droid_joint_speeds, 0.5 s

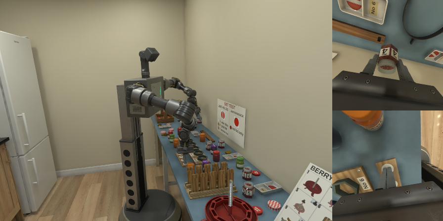R joints 79 18 -125 112 -57 -23 64, 376 -162 28, 0 0 -100, -90 -44 1, 0. L joints 87 90 -115 118 -53 -30 141, 368 572 140, 31 19 -93, -51 86 0, 51. Torso joints 817. Base. Camera 658 -1388 692, -31 93 -22, 95 30 -5

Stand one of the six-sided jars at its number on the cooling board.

[0.01, 0.00, 0.00, 0.01, 0.00, 0.00, 0.01, 1.00, -0.09, -0.57, 0.06, 0.38, -0.20, -0.26, 0.32, 0.63, -0.003, 0.000, 0.000, 0.000]
